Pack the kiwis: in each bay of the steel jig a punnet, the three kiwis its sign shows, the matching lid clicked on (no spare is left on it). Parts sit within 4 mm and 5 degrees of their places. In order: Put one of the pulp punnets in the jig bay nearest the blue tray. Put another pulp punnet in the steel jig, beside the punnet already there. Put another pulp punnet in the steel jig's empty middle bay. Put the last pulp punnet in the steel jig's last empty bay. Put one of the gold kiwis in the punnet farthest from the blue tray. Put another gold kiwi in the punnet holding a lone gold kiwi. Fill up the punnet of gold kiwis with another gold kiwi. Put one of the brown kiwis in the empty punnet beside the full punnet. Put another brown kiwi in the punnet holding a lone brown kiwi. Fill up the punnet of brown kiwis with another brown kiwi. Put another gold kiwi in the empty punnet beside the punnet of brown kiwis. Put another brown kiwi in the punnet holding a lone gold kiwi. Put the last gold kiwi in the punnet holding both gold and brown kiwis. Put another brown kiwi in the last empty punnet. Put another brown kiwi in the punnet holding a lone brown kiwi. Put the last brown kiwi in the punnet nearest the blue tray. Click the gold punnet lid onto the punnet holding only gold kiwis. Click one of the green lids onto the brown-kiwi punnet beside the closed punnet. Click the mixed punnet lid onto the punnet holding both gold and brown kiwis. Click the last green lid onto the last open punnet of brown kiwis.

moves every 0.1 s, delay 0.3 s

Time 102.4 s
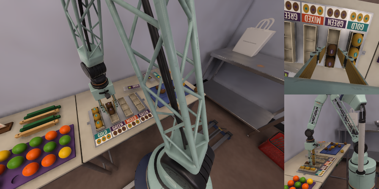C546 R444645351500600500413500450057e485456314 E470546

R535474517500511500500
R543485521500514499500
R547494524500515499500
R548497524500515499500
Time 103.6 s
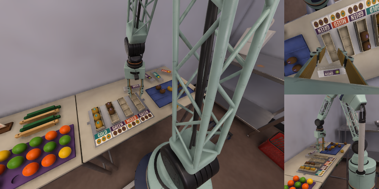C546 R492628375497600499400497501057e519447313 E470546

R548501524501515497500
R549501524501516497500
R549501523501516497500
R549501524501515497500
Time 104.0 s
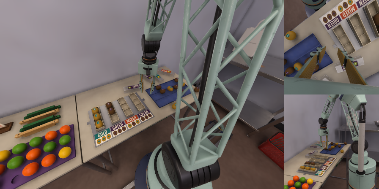C546 R511628384498600499402498521057e528447318 E470546

R549501524501515497500
R549502524500515497500
R549501524500515497500
R549501524501515497500
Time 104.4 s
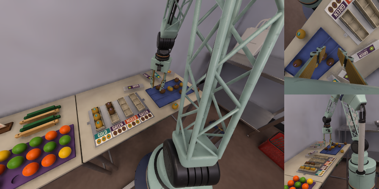C546 R532628395497600500410498543057e538449324 E470546

R548501524501515497500
R549501525501515497500
R549503524500516497500
R548505524500515497500
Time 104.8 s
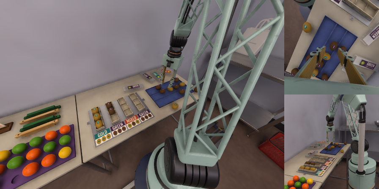C546 R556628406497600499424498565057e548452331 E470546

R542509522501513497500
R535513517501511497500
R522514511501507498500
R510513505501503498500
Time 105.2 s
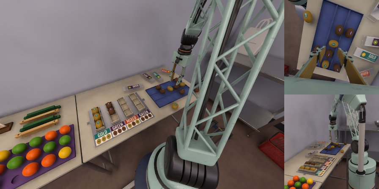C546 R576629417498600499440500580057e558457339 E470546

R503509502
R501504501501501498500
R501501500
hold
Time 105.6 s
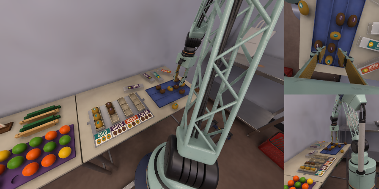C546 R584635421499600499448500585057e564461346 E470546

hold
R500505499500502500500
R500511499500504500500
R500519500500504500500
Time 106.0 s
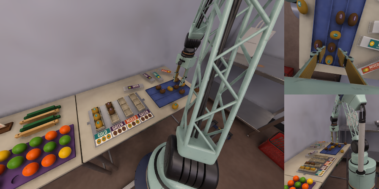C546 R585635421500600500448500586057e564462346 E470546

R500524500
R500520500
R500512500
hold
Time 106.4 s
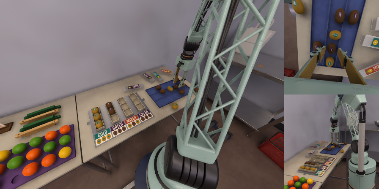C546 R585641421500600500453500588057e564463349 E470546

hold
hold
R500500500500500500482
hold
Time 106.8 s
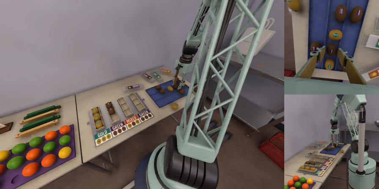C546 R585646421500600500453500588057e566466353 E470546

hold
hold
hold
hold
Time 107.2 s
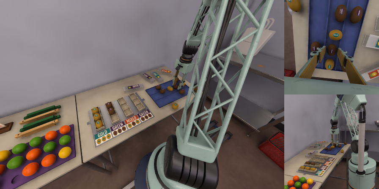C546 R585646421500600500453500588051e566466353 E470546

hold
R500500500500500500497
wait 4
R500490500
R499479499
R492468495500497500500
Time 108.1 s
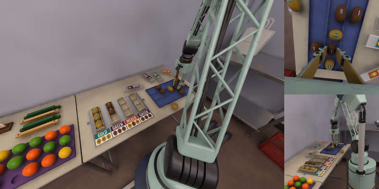C546 R585646421500600500453500588041e566466353 E470546

R483464490500494500500
R470472481500490500500
R460485475500486500500
R454496472499484500500
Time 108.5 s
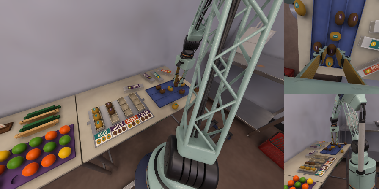C546 R582636419500600500450500586041e563462347 E470546

R454498470499484501500
R454500471499485501500
R454500471499485502500
R454501471498484502500
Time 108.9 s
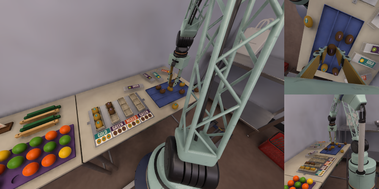C546 R567629410501600501435500576041e553454335 E470546

R454501470498484502500
R453500470499484502500
R454500470499484502500
R454501471498484502500
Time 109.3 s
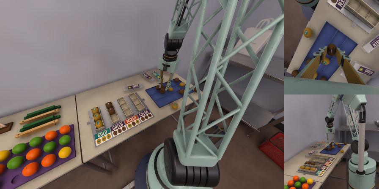C546 R544629396502600501417501556040e543450326 E470546

R453501471498484503500
R454501471498484503500
R454500470498484503500
R454500471498484502500
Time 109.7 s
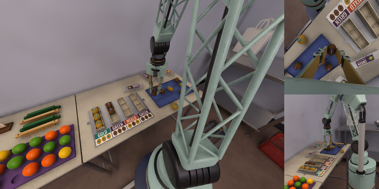C546 R524629383502600502406502535040e534447318 E470546

R454501470498484502500
R453501470498484503500
R454501470498484503500
R454500470498484503500
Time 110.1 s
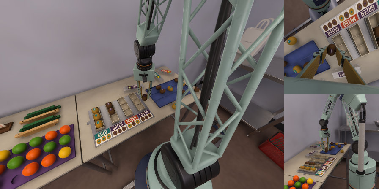C546 R504629370503600502401503511040e525445310 E470546

R453501470498484503500
R454500470497484503500
R454501471497484503500
R454503471497484503500
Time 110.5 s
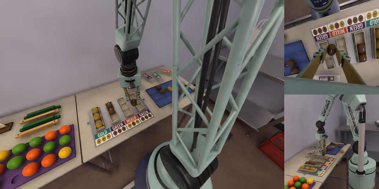C546 R484629357503600502401503487040e517445304 E470546

R455506470498485503500
R460512474498487503500
R467516479497489503500
R480517489497493503500
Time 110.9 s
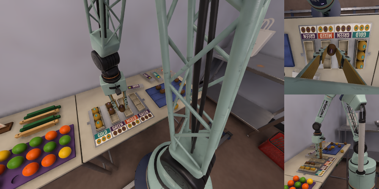C546 R463630345502600502407503463040e508445299 E470546

R492514495
R498509498498499502500
R499504499
hold
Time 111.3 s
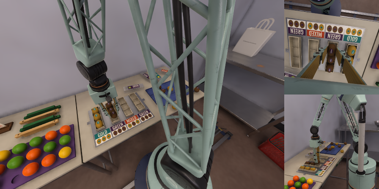C546 R452636337501600501413502451040e496448300 E470546

hold
R499505500
R499510501
R499513501
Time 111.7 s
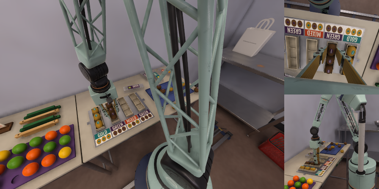C546 R451638337500600500413500451040e495449302 E470546

R500512500
R500509500
R500505500501499500516
R500502500
